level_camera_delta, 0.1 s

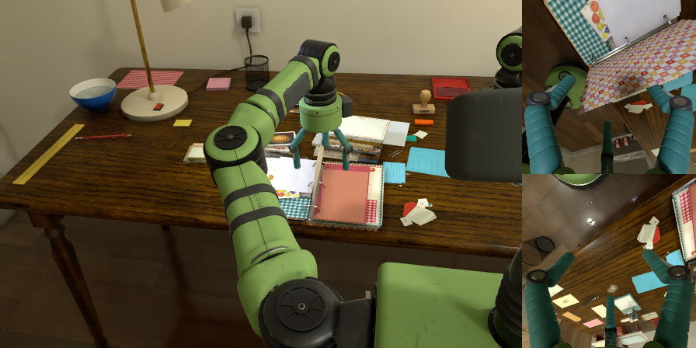R 396 555 754, 0 100 0, -98 0 21, 102. L 90 598 866, 4 100 -1, 21 0 98, 102. Camera 1490, -4 58 81, 100 7 0

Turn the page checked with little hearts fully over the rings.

R500500500500500500501 L455513514503500499500
